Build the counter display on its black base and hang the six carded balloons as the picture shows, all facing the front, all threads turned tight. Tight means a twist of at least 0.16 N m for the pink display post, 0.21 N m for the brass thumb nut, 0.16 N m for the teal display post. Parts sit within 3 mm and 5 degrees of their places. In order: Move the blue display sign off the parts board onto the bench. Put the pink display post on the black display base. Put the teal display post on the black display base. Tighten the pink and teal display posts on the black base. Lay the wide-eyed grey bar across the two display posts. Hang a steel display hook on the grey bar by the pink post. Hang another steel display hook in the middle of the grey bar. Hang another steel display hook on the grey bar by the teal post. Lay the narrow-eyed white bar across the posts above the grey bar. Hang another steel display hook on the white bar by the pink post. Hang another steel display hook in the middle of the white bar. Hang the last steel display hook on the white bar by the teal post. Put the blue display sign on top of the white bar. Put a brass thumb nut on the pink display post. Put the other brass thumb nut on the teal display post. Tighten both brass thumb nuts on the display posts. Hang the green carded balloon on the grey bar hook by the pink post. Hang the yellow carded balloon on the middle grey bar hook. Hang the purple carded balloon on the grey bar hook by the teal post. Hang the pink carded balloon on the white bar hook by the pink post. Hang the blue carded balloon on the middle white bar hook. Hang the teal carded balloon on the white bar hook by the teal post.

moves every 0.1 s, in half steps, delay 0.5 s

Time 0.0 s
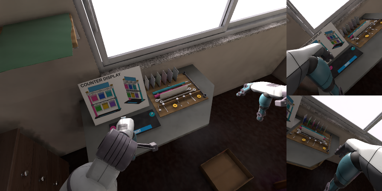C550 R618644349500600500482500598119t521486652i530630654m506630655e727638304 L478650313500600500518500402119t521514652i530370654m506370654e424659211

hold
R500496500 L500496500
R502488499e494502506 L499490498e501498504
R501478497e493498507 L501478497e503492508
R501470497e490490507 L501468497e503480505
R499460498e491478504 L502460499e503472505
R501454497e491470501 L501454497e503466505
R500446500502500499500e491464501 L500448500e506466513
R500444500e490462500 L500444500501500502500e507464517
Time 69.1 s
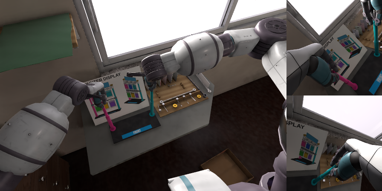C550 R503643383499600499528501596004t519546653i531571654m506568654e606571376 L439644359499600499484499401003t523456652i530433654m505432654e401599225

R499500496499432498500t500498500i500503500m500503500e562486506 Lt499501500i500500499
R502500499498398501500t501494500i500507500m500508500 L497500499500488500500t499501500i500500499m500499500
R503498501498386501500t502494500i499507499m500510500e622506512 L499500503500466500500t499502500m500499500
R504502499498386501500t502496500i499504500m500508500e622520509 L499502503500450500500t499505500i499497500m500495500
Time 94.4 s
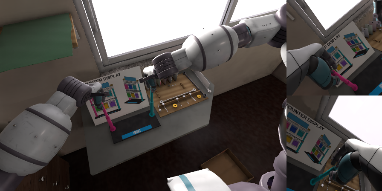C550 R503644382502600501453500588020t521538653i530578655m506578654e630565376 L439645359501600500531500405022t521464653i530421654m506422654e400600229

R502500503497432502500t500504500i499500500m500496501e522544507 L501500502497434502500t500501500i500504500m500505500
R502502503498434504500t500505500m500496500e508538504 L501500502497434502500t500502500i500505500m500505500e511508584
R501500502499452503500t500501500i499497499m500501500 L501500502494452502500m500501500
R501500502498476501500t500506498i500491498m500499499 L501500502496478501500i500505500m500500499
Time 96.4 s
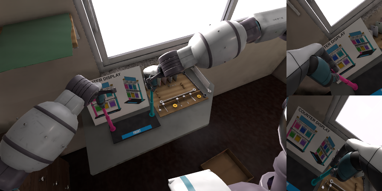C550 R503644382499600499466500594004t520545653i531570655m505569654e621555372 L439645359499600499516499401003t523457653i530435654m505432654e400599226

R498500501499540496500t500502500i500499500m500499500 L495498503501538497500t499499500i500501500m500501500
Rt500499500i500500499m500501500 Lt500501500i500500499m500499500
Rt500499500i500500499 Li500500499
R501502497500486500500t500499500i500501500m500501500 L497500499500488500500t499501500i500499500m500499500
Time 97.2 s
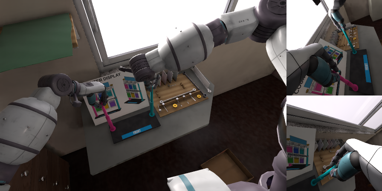C550 R502644383501600500546500589007t520543654i531571655m505570654e599554369 L439645358500600500440500420005t525458653i531433654m505432654e400600229

R502500499498422501500e587508511 L501502502501422502500t498503500i499492500
R502502499498420504500t501500500m501500501 L501502502500420500500t499499500i500498500
R503498501498416504500e593524509 L502500503500416500500t500497501i500501501
R506500501497414502500t501503500i500498500m500500501e589528507 L504500502499414503500t500498500i500499500m500501500
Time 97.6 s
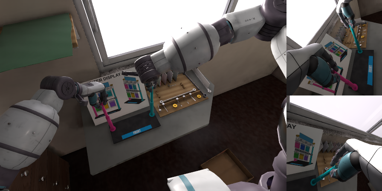C550 R502644382502600500514499599012t520541654i531574655m505573654e609553371 L438645358500600499469499405011t524461653i531429654m505429654e401599225

R506498501498418504500t501507500i500495500m500497500e575512500 L502500503498418504500t500496500i500501500m500504500e493510575
R504500502498424504500i500494500m500494500 L501500502497424502500t500495500i500504500m500505500
R501498502498428504500t500506500i500494500e547520502 L499498503497428502500i500504500m500505500
R501502502497432502500t500501500i500494500m500494500 L500502500497432502500t500496500i500504500m500505500
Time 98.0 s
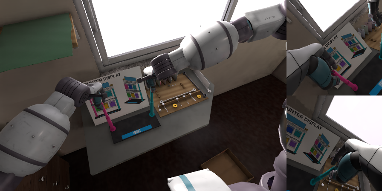C550 R502644382502600501459500591020t521538654i530578655m506578654e626556373 L438645359501600500524500403022t522464653i530421654m505423654e400600228

R502500503497434502500i500499499m500494499 L501502502497434502500t500501500i500504500m500505500
R502502503497436502500t500505498i500496498m500498499e526584521 L501502502497436502500i500504500m500505500
R502502503497440502500t500512496i499493497m500498498e518616527 L501500502495440503500i500504500m500502500e509506578
R502502503497458502500t500518494i499489496m500497498 L501500502494460502500i500505500m501500500
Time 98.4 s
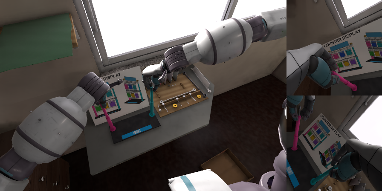C550 R503644382502600501417501555010t522543654i530574655m506574655e638559373 L439644359501600501573500431015t522460653i530424654m505427654e400602242

R501500502498484501500t500518494i499489496 L503500501
R499500498499518498500i500488496 L502502496497518499500i500505500
R497500499499548498500t500516495 L502502496498546501500t500496499i500501499m500503498
R497500499500562500500t500514495i499489496e494458492 L502502499500564500500t501490498i500504498m500505498
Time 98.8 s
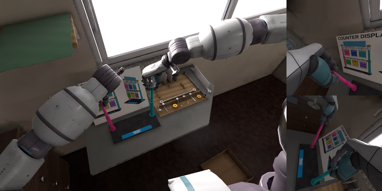C550 R503644382501600501401501512006t523544654i530572655m506570655e643574376 L439644360501600502596500471010t521460653i530428654m505431655e401604257

R498500501501568502500t501515495i499490497m501496498 L502504499500568500500t501484495i499508496m500507497
R497500502500570500500t502516495 L502504499499572498500t501484495i499509496m500507497
R497500502502574499500 L501502497501574497500i499509496
R497500502502576499500 L498502497501578497500i500509497
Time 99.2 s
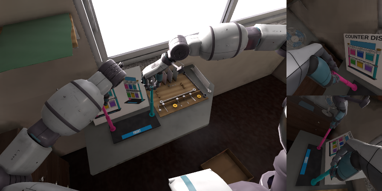C550 R504644382501600500400501508004t522546653i530571654m505570654e643574376 L439644360500600500597500474009t522460653i530432655m506430655e401603256

R497500502502582499500e433470497 L498502497502582496500t499486496
R497500502502586499500 L498502497502586496500
R497500502503586498500e409472494 L496502498502586496500
R497502502502584496500e408476492 L494502499503584498500
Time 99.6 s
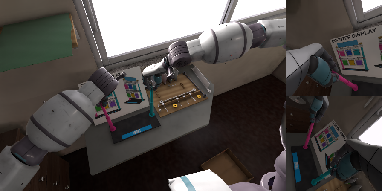C550 R503644382501600499416501554004t521546653i530570655m506571654e639567375 L439645359499600499574500432004t523457653i529434654m505432654e400601241

R498502504501582497500 L494502499502582496500
R498502504501580497500t504517494e410486488 L494502499501582497500
R498502504501578497500 L494500502501580497500t497487496m501506498
R499502503501576494500 L494500502501578497500
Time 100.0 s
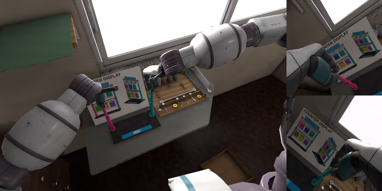C550 R503644382500600499459500591004t520546653i531570655m506571654e625563375 L439645359499600499524499403002t524456653i530434654m505433654e400599227

R501502502499554496500 L495500503501556497500
R501502502501524497500 L495500503
Lt496487495m501506497
hold
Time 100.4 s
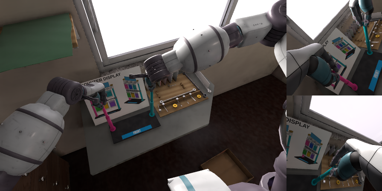C550 R502644382499600500516500599004t521546653i531570655m506571654e607560373 L439645358499600500467499406002t524456653i530434654m505433654e400599226

Rt503514496i499492497 Lt496489496i499507497m501505497
Rt501506498i499497499m500498499 Lt498495499i500503499m500502499
R501502502t500499500i500501500m500501500 Lt500500501i500499500m499500500
Lt500501500
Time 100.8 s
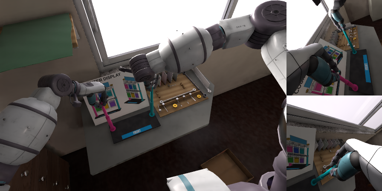C550 R502644383500600500546500589004t521546653i531570655m506571654e600562373 L439645358500600500440500420002t524456653i530434654m505433655e400600229

R500502500500496500500i500501500m500501500 L497500502500498500500i500499500m500499500
R500502500500472500500t500500499i500501500m500501500e524488500 L498502504500474500500t499501500i500499500m501499500
R500502500498442501500t500498500i500503500m500503500 L498502504498444501500t499502500i500498500m501497500
R503500498498424501500t500494500i500507500m500507500 L501500502498426501500t498506500i499492500m500493500
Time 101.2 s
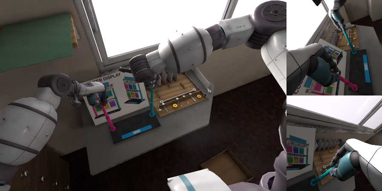C550 R502644383501600500546499589007t521544653i531570655m506572654e600562373 L439645358500600500440500420004t525457653i531433654m505432655e400600229

R503498498498420501500t500494500e583496509 L501500502500422500500t497507500i499490500m500491500
R502500499498420501500t501496500i499504500m500503500 L501502502501422502500t498504500i499490500m500494500
R500500500499420503500t501499500 L501502502501422502500t498500500i500496500
R502500499499416503500m500499500e595522508 L501502502501418502500t499498500i500501500
R503498501498412504500 L502502503498414501500t499498500i500502500e493508551
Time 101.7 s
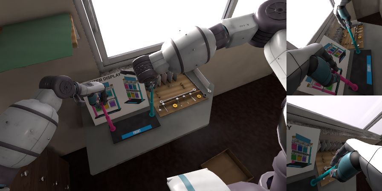C550 R502644383501600500522500597011t521542653i531573655m506574654e609561374 L438645358500600499462499408009t524459653i531430654m506430655e400599226

R503498498498412504500t500503500i500497500m500497500e585518501 L502500503498414501500t500496500m500503500
R503500501498418504500t500505500i500495500m500495500e571512498 L502498503499420503500t500494500i500504500m500506500
R503500501498422504500t500505500i500495500m500495500 L501502502497426502500e498510583
R500498500498426504500t500505500i500494500m500495500 L500500500497428502500t500495500i500504500m500506500
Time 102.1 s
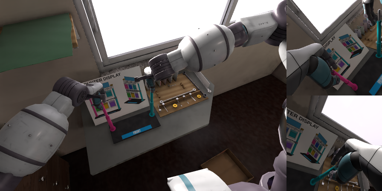C550 R503644382502600501468500595020t521538653i530578655m506578654e625563375 L438645359500600500516500401022t522464653i530420654m506422655e400600227

R501500502498428504500t500504500i500499500m500495500 L501500502497430502500t500500499i500505500m500506500
R501500502498430501500t500502500m500495500 L501502502495432503500t500500499m500506499
R502500503498432501500t500503499i500496499m500499499e514582517 L501500502494434502500i500505500m500501499e510508587
R501500502498450504500t500509497i500490497m500499498e510586515 L501500502496452501500i500505500
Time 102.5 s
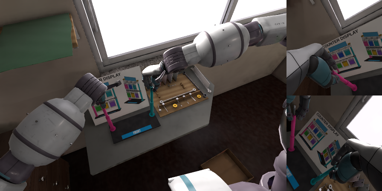C550 R503644382502600501421501561014t522541653i530575655m506575655e638565375 L439645359501600501568500427014t521459654i530424654m506426655e400602240

R501500502498476504500t500515495i500486496m500497498e507566510 L503500501497478502500i500505500
R500498500500510500500t500516494i499487495 L503502498497512502500i500501500
R497498499500542500500m500496499 L503502498497542499500t501493498i500503498m501504499
R497498499501560502500t501513496i499489496e498438489 L501502497497562499500t501488497i499507497m501506498
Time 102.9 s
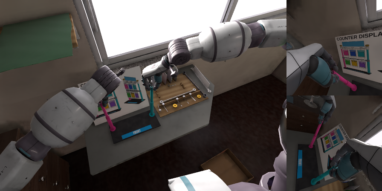C550 R504644382502600501401502516008t522544654i530574655m506570655e643576377 L439644359501600501595500468009t521460653i530429655m505431655e401604256

R497498499503568501500t502515495i499489496 L501502497500570500500t501492498i499505498m501504499
R497498499503572501500e474440491 L502502499502572499500t500491498i499506498m500504499
R497498499502574499500 L501502497501574497500t500489497i500507497m500504498
R497498502502576499500e452462496 L501502497501576497500t500487496i500508497m500505498
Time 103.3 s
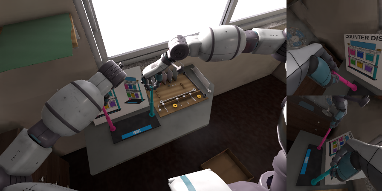C550 R504644382501600500400501507005t521546653i530571655m506570654e643581378 L439644360500600501597500476008t521459653i530432655m505430655e401604257

R497498502502580499500 L499502498501582497500t500486495i500509496m501505497
R497498502502586499500e423468497 L498502497502586496500
R497500502502586499500 L498502497502586496500
R497498502503582498500e411474493 L496500498502582496500
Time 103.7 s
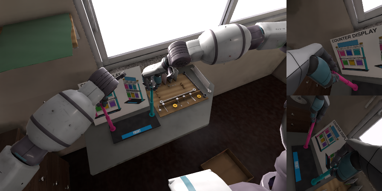C550 R503644382501600500415501553004t521545653i530571655m505569654e639570376 L439645359499600499575500433005t522457653i529433654m506432655e400602241

R497498502501578497500 L497500499502580496500
R498500501501578497500e410484488 L497500499502578496500
R498500501501578497500 L496500498501578497500
R498500501501578497500t503515495 L494498499501580497500t499487496i499508497m500505498
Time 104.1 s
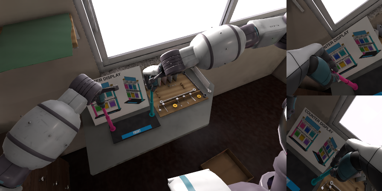C550 R503644382500600499458501591005t521545653i530571655m505569654e625565376 L439645359499600499526499403004t523457652i530433654m506432654e400600227

R499500503499560496500t501507498i500495498m500498499e438504491 L497498502501562497500t499494499i500504499m500503499
R500500500499530496500t500499500i500500499m500500499 Lt500501500i500501500m500501500
Ri500501500m500501500 Li500500499m500499500
R502500499500498500500m500501500 Lt499501500
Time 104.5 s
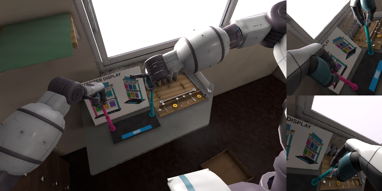C550 R502644382499600500513500599005t521545653i530570655m505569654e609562374 L439645358499600500470499405004t523457652i530433654m506432654e400599226

R500500500500478500500t500499500i500501500m500501500 L498500501499480498500t499501500i500499500m500498500
R500500500500448500500t500499500i500501500m500502500 L498502501499450498500t499501500i500499500m500498500
R501500497500428500500t500495500i500506500m500507500e569494509 L500500500498428501500t499504499i500496500m500496500
R503498498498422501500t500494500m501508500 L503500501498422501500t499504499i500496499
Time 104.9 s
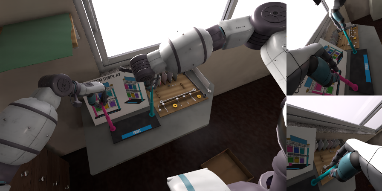C550 R502644383501600500546500589007t520544653i530571654m505570654e600563373 L439645358500600500440500420006t524458653i531432654m506432654e400600229

R503498498498422501500t501495500i500504500m501506500e585500508 L502500503501422502500t499502500
R503502501499422503500t501499500m500502500 L502504503501422502500i500498500m500498500
R502500499499418503500e589520507 L501502502501420502500t499499501i499497501m500496500
R503500501497414502500m500499500e594528507 L501500502498416501500i499497501m500496500
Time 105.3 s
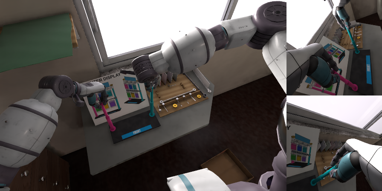C550 R502644383501600500524500597010t521542653i530573655m505572654e608562374 L438645358500600500459500409010t523460653i531429654m506429654e400599226

R503500501497412502500t500502500i500498500e585518501 L502500503498414501500i499499501m500502500e494508567
R504500502498418504500t500504500i500495500m500496500e573510497 L502500503499418503500t499496500i500503500m500505500
R503498501498424504500i500495500 L501500502498424504500i500504500
R503498501498428504500t500504500i500495500m500496500e549526501 L500502500497428502500t500496500i500505500m500505500
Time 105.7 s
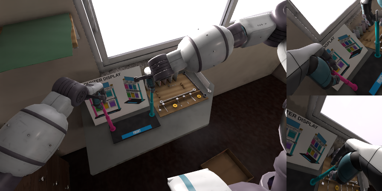C550 R503644382502600501470500595021t521537653i530578655m506579654e624564375 L439645359500600500514500401016t522462652i531426654m506426654e400599226

R501500502497430502500t500503500i500494499m500496500 L501502502497430502500t500501500i500504500m500505500
R501500504497432502500t500503500i500499499m500496500 L499500503497432502500i500505500m500505500
R502500503497434502500t500504500m500496500e517576510 L501500502494434502500i500505500m500501500e511506591
R502502503497446502500t500499500i500501500m500496500e508592516 L503500501494446502500i500505500m500499499
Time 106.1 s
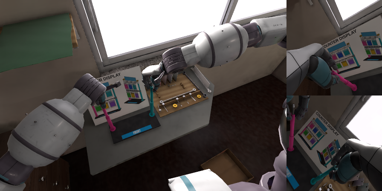C550 R503644382502600501422501562015t522540653i530575655m506576654e638566375 L439645359501600501566500425014t521460653i530425654m506427654e400601239

R501502502497470502500i500501500m500495500e505572511 Lt501497499i500501499m500502499
R500502500498504501500t500505498i499497499m500500499 L502502499496504501500t501491498i500504498m500505498
R499498498500538500500t500512497i499493498m500499499 L502500496497538499500t501485496i500508496m501508497
R499498496500560500500t500513497 L504502495500560500500t501485496i500508497m501508497
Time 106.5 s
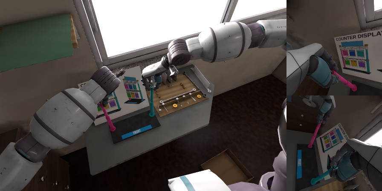C550 R503644382502600501402501518009t522543653i530572654m506572654e643576377 L438645359501600502594500466009t521461653i530431655m506432655e401604256

R498498497500570500500t501510497i500494498 L502502496500570500500t500492498i499504499m501506498
R497500499502576499500t503510497i500493498m501498499 L501502497500578500500t499491497i499505498m500507497
R496500501502580499500t503511496i500492497m501497498 L498504497501582497500t499490497i499506498
R494498499502584499500t504514496i499491497m501496498 L499504496501584497500t499487496i500507497m501508497
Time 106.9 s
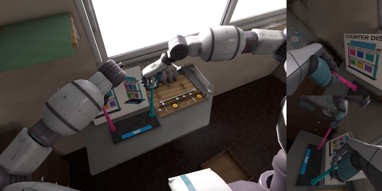C550 R503644383501600500400500505007t522543653i530573654m506569654e644582378 L439645360500600500597500478005t522458652i530434654m505431655e401604257

R496500501502586499500t503515495i499490496 L498502497501586497500i500508497
R496500501503588498500e424536515 L498502497501590497500
R496498501503586498500 L497502495502586496500t498487496
R497500502502582496500e411512504 L496502498502582496500
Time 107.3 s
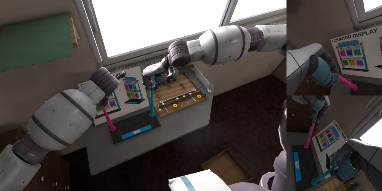C550 R504644382501600499415501553005t521545653i530573654m506569654e640574377 L439645360499600499574500433003t523456652i530435654m505432655e400602241

R494500502502578496500 L493502497502578496500
R496500501502578496500e409488494 L493502497502578496500
R497500502502578496500t504515495e409466484 L494502499501580497500e500502500
R497500502499576496500e412432473 L493500500501578497500
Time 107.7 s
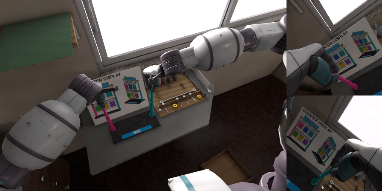C550 R503644382500600499461501592005t520546653i530572654m506569653e627578379 L439645359498600499522499403002t524456652i530435653m506432655e400600227

R497498502499554496500e437438475 L494500502499556496500t496487495i499507497m500508496
L496500501499526498500
R500498500501506497500
hold
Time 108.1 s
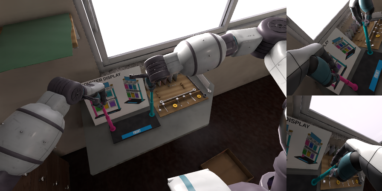C550 R503644382499600500509501600005t520545653i530572654m506568653e614577378 L439645358499600500474500403002t524456653i530435654m506432655e401599225

Rt505514496i499491497 L496500501499500498500
Rt504510497i500493498m500498499
hold
hold
